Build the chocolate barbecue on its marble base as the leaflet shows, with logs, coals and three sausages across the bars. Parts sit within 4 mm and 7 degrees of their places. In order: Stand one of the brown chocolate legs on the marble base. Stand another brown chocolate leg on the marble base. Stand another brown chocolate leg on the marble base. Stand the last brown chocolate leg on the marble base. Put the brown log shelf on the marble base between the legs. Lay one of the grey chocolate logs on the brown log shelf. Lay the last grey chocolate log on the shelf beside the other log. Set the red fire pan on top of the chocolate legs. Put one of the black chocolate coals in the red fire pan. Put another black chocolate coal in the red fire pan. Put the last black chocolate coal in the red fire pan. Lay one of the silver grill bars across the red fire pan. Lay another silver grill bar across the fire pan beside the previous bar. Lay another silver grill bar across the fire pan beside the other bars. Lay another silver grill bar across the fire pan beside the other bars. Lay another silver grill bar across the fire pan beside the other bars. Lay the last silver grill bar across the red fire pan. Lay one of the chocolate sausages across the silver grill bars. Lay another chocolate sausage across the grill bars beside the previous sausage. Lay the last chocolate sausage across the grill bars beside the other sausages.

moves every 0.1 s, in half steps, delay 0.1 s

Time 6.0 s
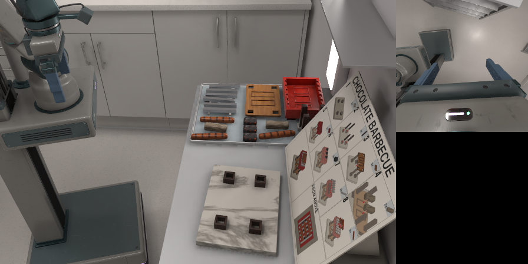C539 R419610428500600500519501402110e351554484

hold
B504500496
B516500485
B531499469
B545498454
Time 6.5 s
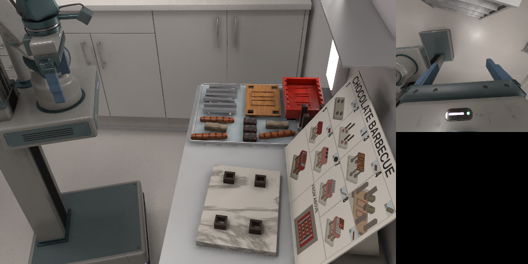C539 R420610427500600501516501401110e353554484

R502500499 B555497445
B561497441
B561497441
B556497446
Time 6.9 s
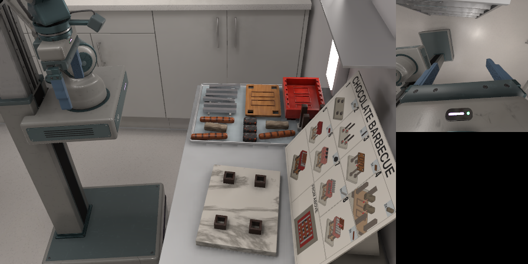C539 R427610421500600500501500400110e369554488

B547498454
B534499468
R498500501 B519499483
R498500501
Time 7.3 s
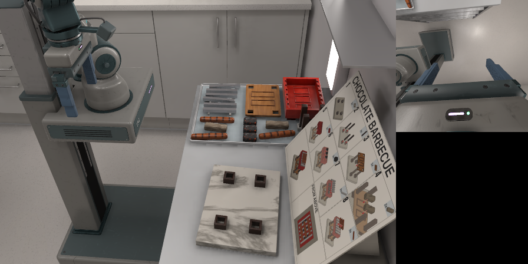C539 R433610415500600501488501401110e385554488

hold
hold
hold
hold
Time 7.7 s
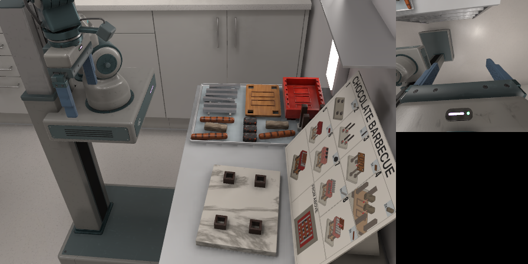C539 R433610415500600501488501401110e385554488

hold
R514506506499500498460
R535512513499500498460
R563520526499500496460
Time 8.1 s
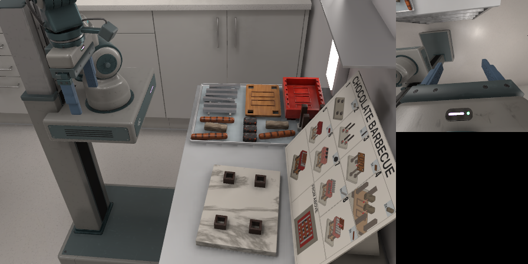C539 R436612416501600500488500401070e386554488

R587530535500500492464
R599534540499500490500
R606534543499500488500
R608536542499500488500
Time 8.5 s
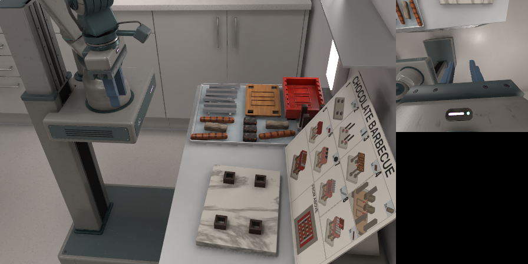C539 R455618424507600499488500401034e392553488

R606536543498500486500
R605536541498500486500
R606534543498500484500
R608534542499500484500
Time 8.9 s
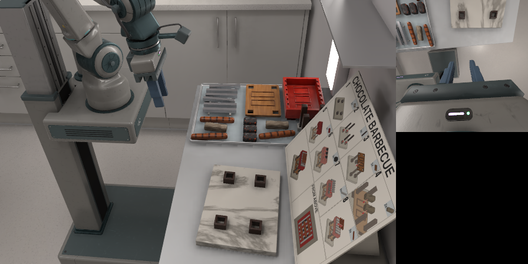C539 R474625431514599498488500401034e397552486

R606534543499500484500
R607534540498500484500
R608534542498500484500
R608534542497500482500
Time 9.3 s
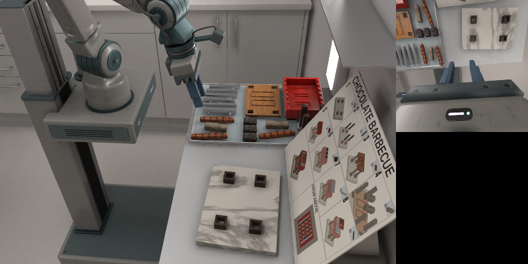C539 R496632440525597497488500401034e405553481

R605534541497500482500
R605534541499500484500
R607534540498500486500
R607534540498500486500
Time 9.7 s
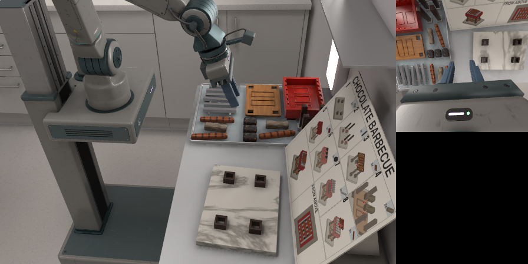C539 R518639448535594496488501401034e416555475

R606534543498500486500
R605534541499500488500
R605536539499500488500
R603538539499500488500
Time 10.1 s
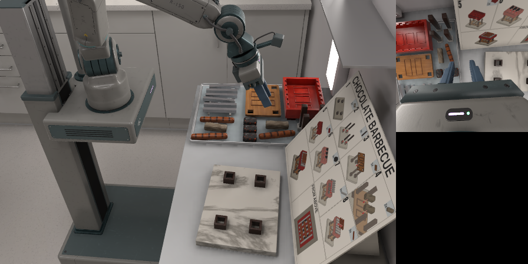C539 R540647457542590495488500401034e432560470

R596536537497500488500
R575528529497500490500e565520508
R549520517498500492500e542512509
R523510506e520506505
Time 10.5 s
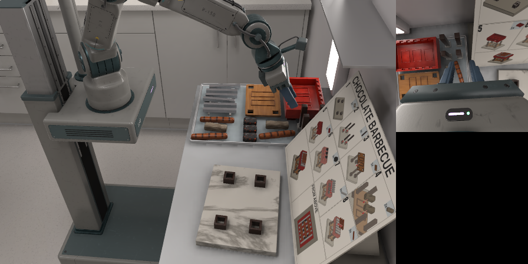C539 R557653464548587494488500401034e448565470

Re507502502
hold
hold
R504510501
R511524501e515516487
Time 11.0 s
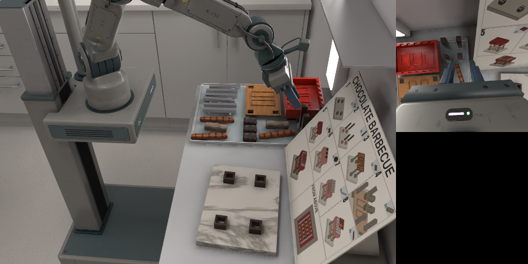C539 R559654464550587494488500401034e450566470

R521544502e528532473
R530558502501500502500e536544467
R532562501e541548469
R530556502e536548473
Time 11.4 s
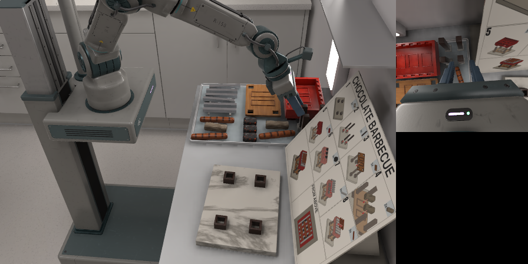C539 R563662464549587494488500401034e455571466

R523542500e527538478
R516530499e518528484
R508514500
R502506499
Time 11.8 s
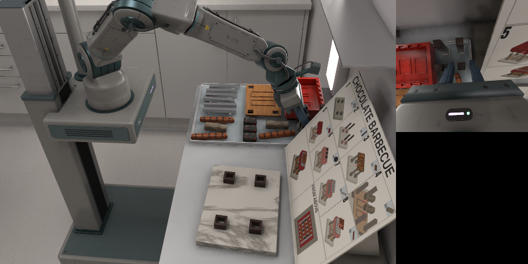C539 R568672464549587494488500401034e462580461

hold
R500500500500500500466
hold
hold
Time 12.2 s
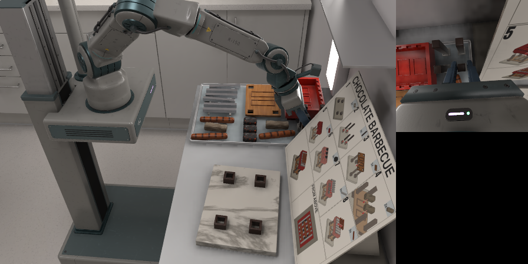C539 R568672464549587494488500401015e462580461

hold
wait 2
R498484501
R498464499
R493434491
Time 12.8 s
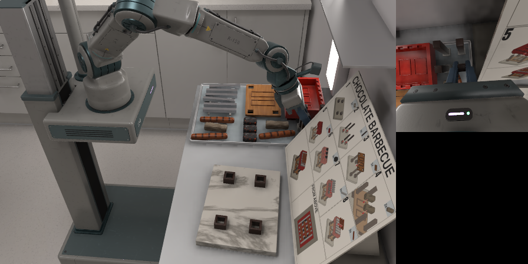C539 R568670464549587494488500401015e462580461

R487414483
R471406471502502499500
R453416459
R436448443500504500500
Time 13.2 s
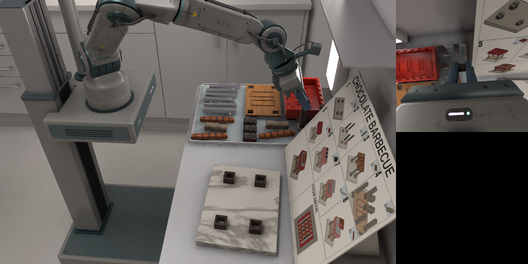C539 R564653460549587494487500401015e454575461

R426480430
R430500414500504500500
R439504403
R448506398
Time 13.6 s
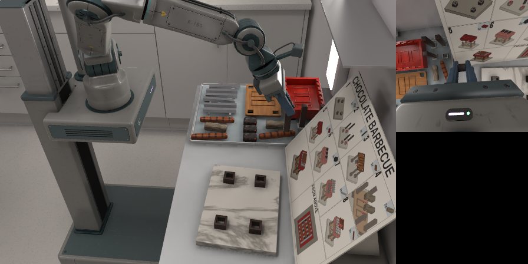C539 R550649445549587493485500401015e439571457

R454506397500502500500
R457506394500504500500
R459504393
R461504393
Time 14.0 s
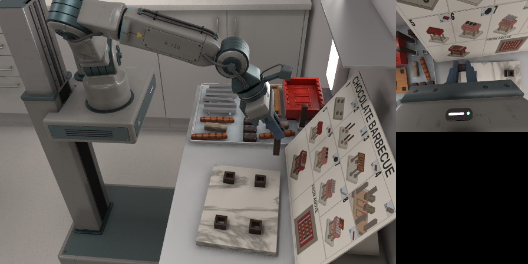C539 R540650423549587492483501401015e429577448

R461506393500502500500
R461508393500504500500
R460510395
R460512397498502501500
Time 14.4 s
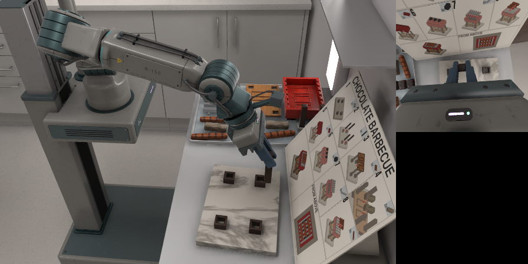C539 R531652399549587492482501402015e422588439

R462516405498502501500
R471518429
R481518456500502500500
R490510480
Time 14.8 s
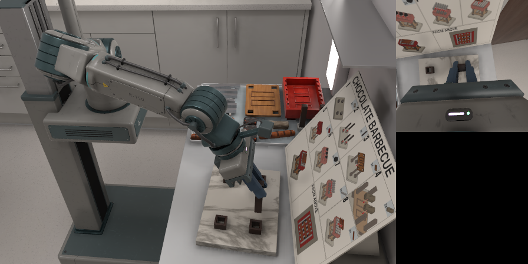C539 R525655384549587491481501402015e421596434

hold
hold
hold
hold
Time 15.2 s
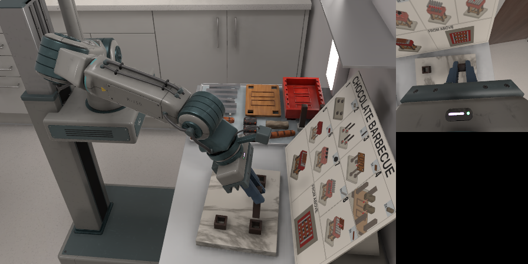C539 R524656383549587491481501402015e421596434

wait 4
R501514502
R501530502e502502499
R501538502e503504497
R501534502498500501500e501508496
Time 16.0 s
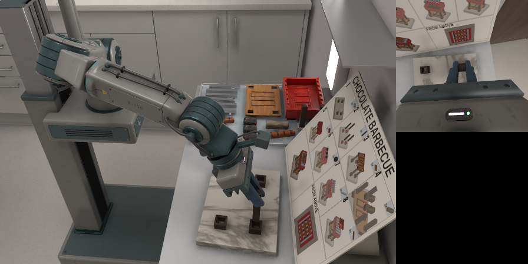C539 R524660383549587491481501402015e421597434

R501532502e501510496
R500530500
R501526502
R500524500
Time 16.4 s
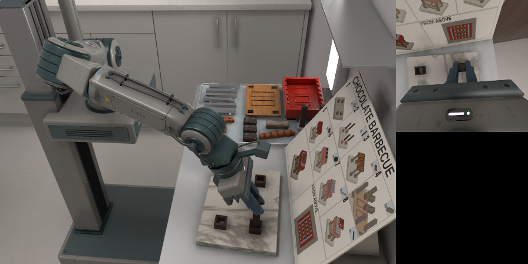C539 R524666383548587490481500402015e421598433

R500514500
hold
hold
R500502500500500500516
hold
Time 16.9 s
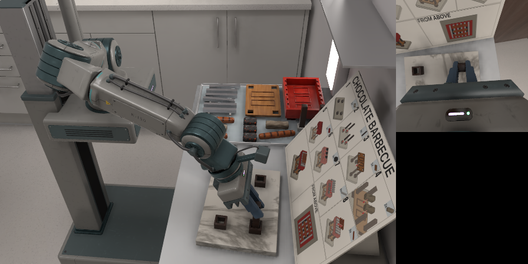C539 R524669383549587490481500402015e421599432

hold
hold
R494490502
R486476502
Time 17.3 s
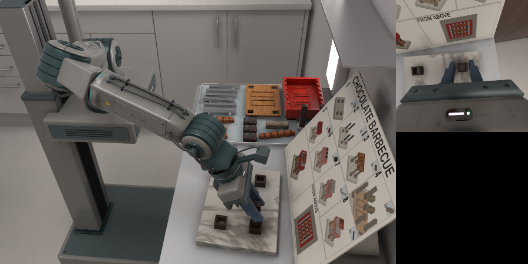C539 R524668384548587490481500402031e421599432

R484454511
R493430525
R510422549
R527434573501498502500
